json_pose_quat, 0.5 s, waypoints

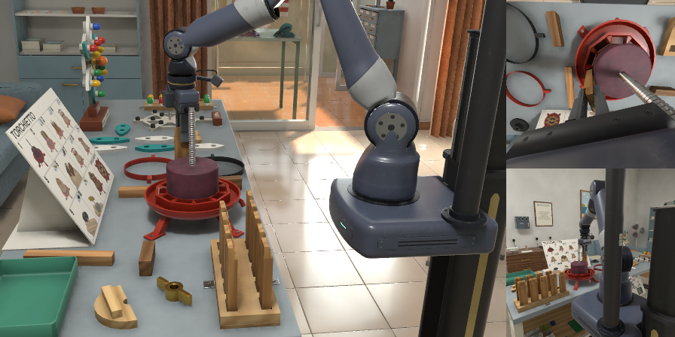R 519 -170 191, 0 -1 -100, -32 95 -1, 15. Base. Camera 516 1128 587, -12 -93 -35, -99 12 2
{"arm": {"position": [0.519, -0.170, 0.191], "rotation": [0.002, -0.161, 0.987, -0.003], "gripper": 0.015}, "base": [0.000, 0.000, 0.000]}

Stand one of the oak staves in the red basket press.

{"arm": {"position": [0.519, -0.170, 0.172], "gripper": 0.000}, "base": [0.000, 0.000, 0.001]}
